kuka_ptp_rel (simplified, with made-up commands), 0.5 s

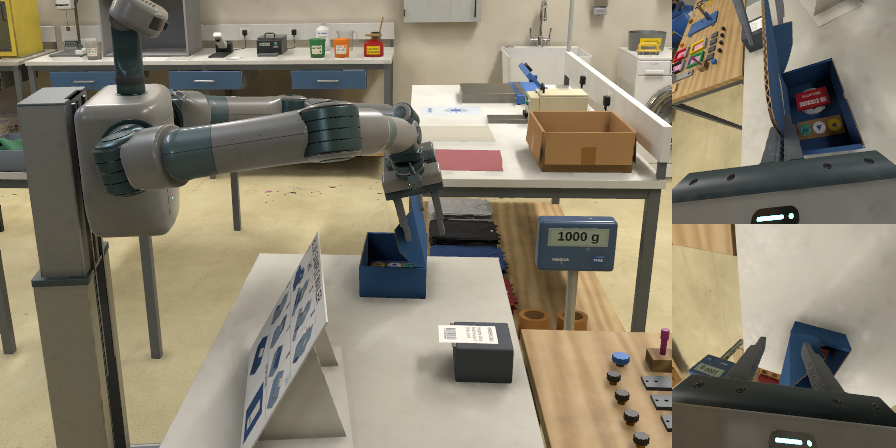R joints 104 26 -110 95 -87 55 -14, 697 -46 985, 25 26 -93, -96 16 -21, 67. L joints 79 43 -78 76 116 -68 -79, 721 183 972, 5 -66 -75, -96 17 -22, 3. Torso joints 705. Base. Camera 378 -1803 1617, 6 94 -33, 100 -7 -2

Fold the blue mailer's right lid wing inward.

R: PTP_REL {A1 -7.00, A2 1.32, A3 4.65, A4 -0.32, A5 -1.34, A6 -12.20, A7 -2.79}
R: GRIP(67.6)
L: PTP_REL {A1 0.01, A2 0.01, A3 -0.01, A4 0.06, A5 -0.02, A6 0.02, A7 0.04}
L: GRIP(0.4)
